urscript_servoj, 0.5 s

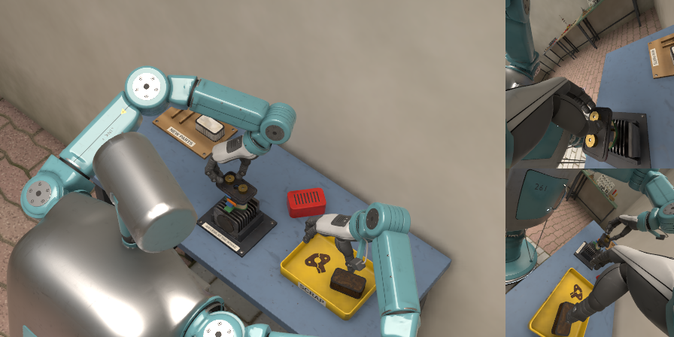R joints 116 66 -90 110 127 -74 -47, 439 -228 183, 0 1 -100, -1 100 1, 96, tips 15 -11 123, 21 104 124, 4 104 125. L joints 127 2 -110 75 130 -115 -162, 458 75 171, 0 0 -100, 66 -75 0, 27, tips 15 -26 124, 21 -68 125, 4 -67 126. Torso joints 210. Base. Camera -411 -739 1680, 47 41 -78, 66 -75 1
servoj([2.0322, 1.1562, -1.5649, 1.9185, 2.2137, -1.2958, -0.8226]) # right
rq_move(0) # right
set_thumb([0.015, -0.011, 0.123]) # right
set_index([0.021, 0.104, 0.124]) # right
set_middle([0.004, 0.104, 0.125]) # right
servoj([2.2147, 0.0431, -1.9250, 1.3051, 2.2670, -2.0115, -2.8300]) # left
rq_move(183) # left
set_thumb([0.015, -0.026, 0.124]) # left
set_index([0.021, -0.068, 0.125]) # left
set_middle([0.004, -0.067, 0.126]) # left
set_torso([0.210])
set_base([0.000, 0.000, 0.0000])

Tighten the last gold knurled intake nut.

servoj([2.0366, 1.1567, -1.5624, 1.9202, 2.2153, -1.2985, -0.8192]) # right
set_thumb([0.016, -0.011, 0.123]) # right
set_middle([0.004, 0.105, 0.125]) # right
servoj([2.2042, 0.1974, -1.9554, 1.2635, 2.5842, -1.7998, -2.1475]) # left
rq_move(184) # left
set_thumb([0.016, -0.025, 0.125]) # left
set_middle([0.004, -0.068, 0.125]) # left
set_torso([0.208])
